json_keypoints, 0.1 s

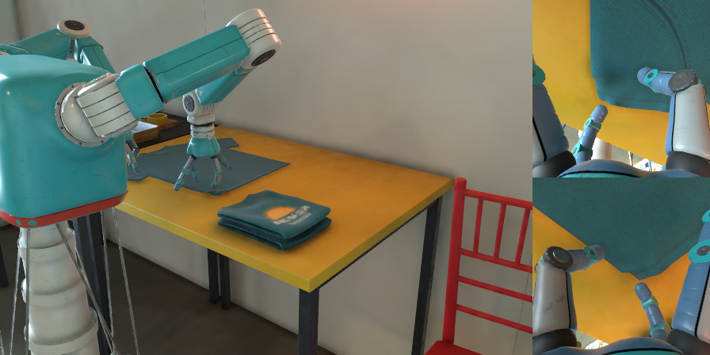R 381 -132 33, 1 0 -100, 6 -100 0, 49, tips 0 -31 123, 95 0 110, 0 31 123, -96 0 109. L 299 144 31, 1 0 -100, 100 -7 1, 49, tips 0 31 123, 96 0 108, 0 -31 123, -96 0 108. Base. Camera -440 -1147 534, 67 65 -36, 69 -72 -1
{"right": {"points": [380.1, -132.7, 153.2, 379.0, -98.0, 33.3, 383.2, -166.4, 33.1], "thumb": [0.0, -31.1, 122.7], "index": [94.5, 0.0, 110.1], "middle": [0.0, 30.8, 123.0], "ring": [-95.9, 0.0, 108.6]}, "left": {"points": [297.4, 143.1, 150.5, 332.9, 141.4, 30.8, 264.2, 145.9, 30.2], "thumb": [0.0, 31.0, 123.2], "index": [96.4, 0.0, 108.3], "middle": [0.0, -31.3, 123.4], "ring": [-96.1, 0.0, 108.3]}, "base": [0.0, 0.0, 0.000]}

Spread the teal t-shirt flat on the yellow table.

{"right": {"points": [380.9, -132.7, 149.8, 379.7, -98.1, 29.9, 383.9, -166.3, 29.7], "thumb": [0.0, -31.8, 122.7], "index": [97.3, 0.0, 107.3], "middle": [0.0, 30.5, 122.9], "ring": [-96.0, 0.0, 108.5]}, "left": {"points": [298.2, 143.1, 147.2, 333.7, 141.4, 27.5, 265.0, 145.9, 26.9], "thumb": [0.0, 31.5, 123.3], "index": [96.1, 0.0, 107.9], "middle": [0.0, -32.0, 123.5], "ring": [-95.7, 0.0, 108.9]}}
